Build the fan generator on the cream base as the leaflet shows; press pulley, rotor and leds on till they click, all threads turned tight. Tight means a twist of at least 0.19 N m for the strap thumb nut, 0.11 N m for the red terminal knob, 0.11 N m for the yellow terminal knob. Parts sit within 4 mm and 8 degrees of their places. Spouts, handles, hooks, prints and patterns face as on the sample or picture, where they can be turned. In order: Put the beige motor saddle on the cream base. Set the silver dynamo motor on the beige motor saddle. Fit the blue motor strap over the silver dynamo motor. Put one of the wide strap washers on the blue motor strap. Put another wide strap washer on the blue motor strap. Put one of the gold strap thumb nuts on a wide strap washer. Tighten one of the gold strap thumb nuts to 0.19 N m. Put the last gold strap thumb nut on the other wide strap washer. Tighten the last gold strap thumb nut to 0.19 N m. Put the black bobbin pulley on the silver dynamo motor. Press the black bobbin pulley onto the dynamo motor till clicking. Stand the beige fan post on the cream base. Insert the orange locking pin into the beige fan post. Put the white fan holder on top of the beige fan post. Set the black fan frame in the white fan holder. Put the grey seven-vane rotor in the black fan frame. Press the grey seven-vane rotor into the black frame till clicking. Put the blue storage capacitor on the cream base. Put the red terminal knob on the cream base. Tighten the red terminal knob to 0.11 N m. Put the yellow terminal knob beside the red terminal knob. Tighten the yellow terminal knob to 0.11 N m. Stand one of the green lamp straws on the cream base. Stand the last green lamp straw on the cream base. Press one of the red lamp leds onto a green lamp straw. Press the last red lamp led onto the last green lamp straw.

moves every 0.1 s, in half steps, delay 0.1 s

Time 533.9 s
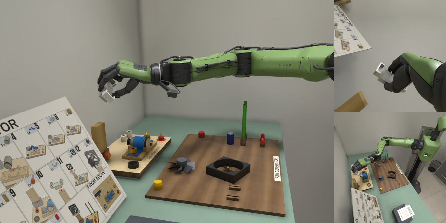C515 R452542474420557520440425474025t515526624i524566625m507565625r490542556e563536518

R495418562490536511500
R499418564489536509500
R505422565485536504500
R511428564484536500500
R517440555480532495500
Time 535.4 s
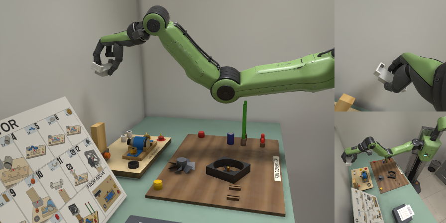C515 R447536485468594514413465536024t515526624i524566625m507565625r490542556e541546477

R467596461484492468500
R476594458488490470500
R484590457490490472500
R491576460491492479500
R497556467492494483500
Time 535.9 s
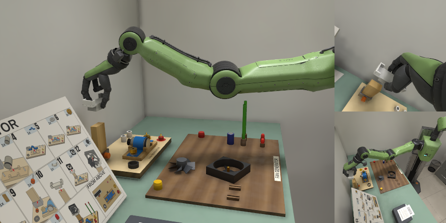C515 R442560474493600502405493531024t515526624i524566625m507565625r490542556e538539467

R501530482
hold
R500500500500500500500
R500498500
hold
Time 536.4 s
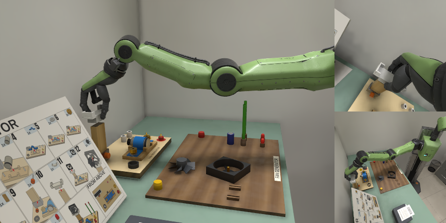C515 R442564471497600500405497530024t515526624i524566625m507565625r490542556e538538465

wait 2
R500502502
R500506502
hold
R500502500500502500500
hold
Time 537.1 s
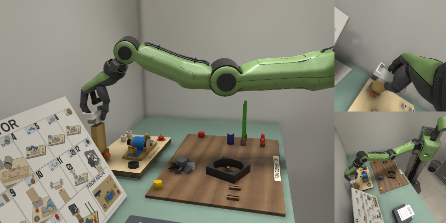C515 R442565472497600500405497530024t515526624i524566625m507565625r490542556e538538465

hold
R500504502
R500506502498500498500
R500506500
R500500500500500500500
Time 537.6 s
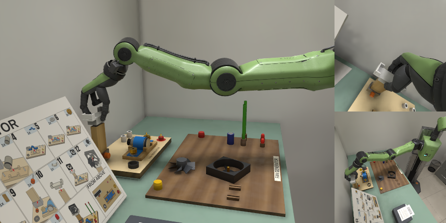C515 R442566472498600499405498530024t515526624i524566625m507565625r490542556e538537465

hold
hold
R500500500
R500508498
R500518498e500518500
R500524498e500526500
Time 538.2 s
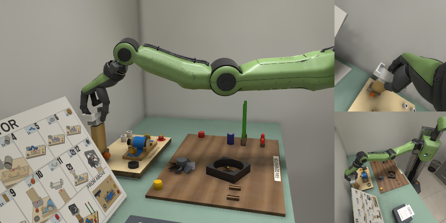C515 R442567472498600500405498531024t515526624i524566625m507565625r490542556e538539465

R502516500e500520500
hold
hold
hold
R498510500
R498518500e500510500
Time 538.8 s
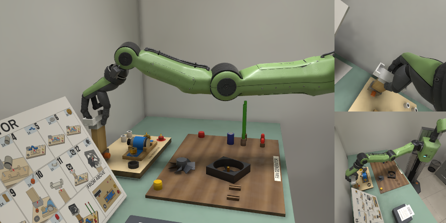C515 R442569472498600499405498530024t515526624i524566625m507565625r490542556e538541465

R498530500e500522500
R498536500e500528500
R498530502e500520500
R498520502
hold
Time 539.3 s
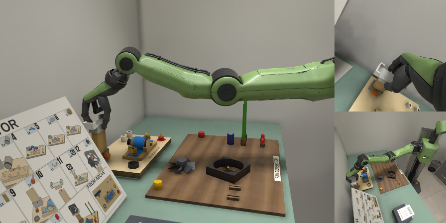C515 R442572472497600499405497530024t516526624i524565625m507565625r490542556e538546465

hold
R498510500t501514497i499493498m499493497r500501500
R498506500t500503500i500498500m500498500r500501500
R498504500t500499500i500501500m500501500r500499500
Rt500498500i500503500m500502500r500499500
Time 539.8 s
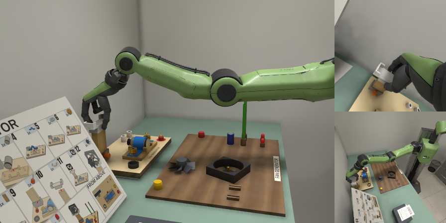C515 R442572472497600499405498530027t515524625i524566626m506566626r490543556e538546465

Rt500497500i500504500m500504500
Rt500496500i500506500m500507500r500500501
Rt500493500i500508500m500509500r500499505
Rt500495500
Rt500498500r500499506
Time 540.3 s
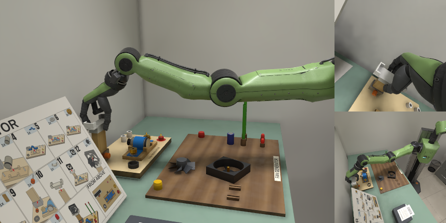C515 R442573472498600499405498530043t515517625i524575625m506575625r490541560e538546465

Rr500499505
hold
Rr500500503
hold
hold
R504476499500500500500
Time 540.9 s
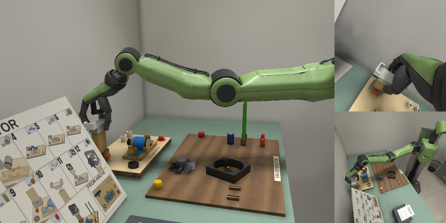C515 R442573472498600499405498530044t515517625i524576625m506576625r490540566e538546465

R512452500
R522434499
R533436499
R535446497502502498500
R533462499503502496500
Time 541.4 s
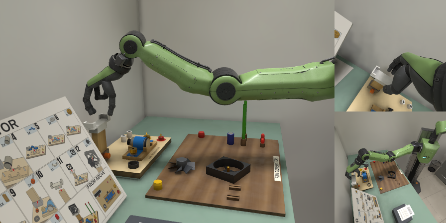C515 R448559471497600500405498531044t515517625i524576625m506576625r490540566e538545466

R520480499
R508492499
hold
R500500500
hold
Rt500494501i500509500m500503500r500500501
Rt499476500i500527496m500518499r500499513
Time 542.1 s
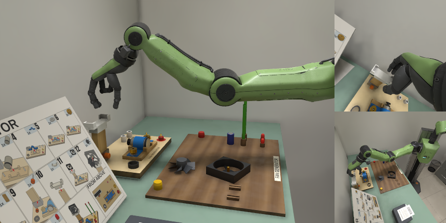C515 R451556471499600500405499531046t515516625i524578626m506577625r490540566e538546467

Rt498460492i498542488m499532494r498523541
Rt500456482i497538485m498546485r497562546
Rt499469482i497528485m498534486r497589522
Rt499485488i499514491r500569498
Rt501495494m499508494
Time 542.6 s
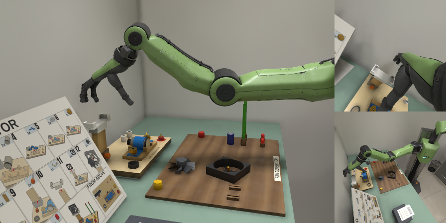C515 R451556471499600500405499531096t514466608i521628608m504626611r487621610e538546467

Rr501510494
Rm500503498
R500492500e500492500
R500480500e500480500
R500466500e500466500
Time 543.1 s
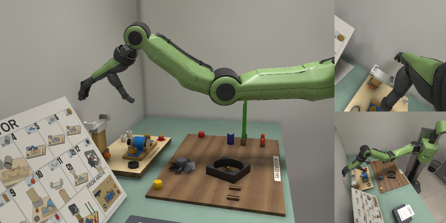C515 R451554471499600500405499531096t516464606i521629607m504630608r488631605e538544467

R500454498e500456500
R500444498e500448500
R500442498e500448500
R500446500e500450500
R498448500e500450500
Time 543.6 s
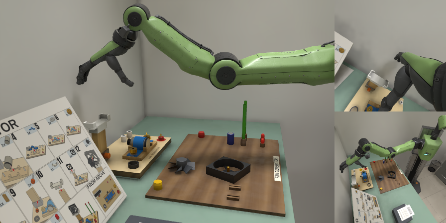C515 R451541471498600500405498531096t516464606i521629607m504630608r488631605e538531467

R498452500e500452500
R500454500e500454500
R500452498e500454500
R500450498e500452500
R498452500e500452500
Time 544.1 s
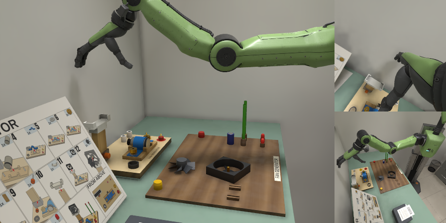C515 R451528471498600500405499531096t516464606i521629607m504630608r488631604e538519467

R498456500e500454500
R498464500e500458500
R500476498e500472500
hold
hold
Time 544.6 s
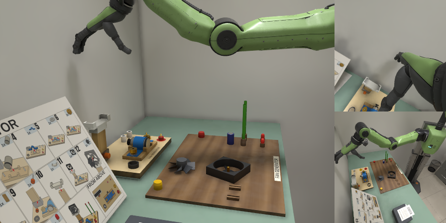C515 R451521471499600500405499531096t516464606i521629607m504630608r488631604e538510467

hold
hold
hold
R512522490508500499500t499504505i500494505m500494505r500494505
R525550477517498496500t499512510i500488510m500488510r500488510
R540572463521498495500t500511509m500488510r500488510
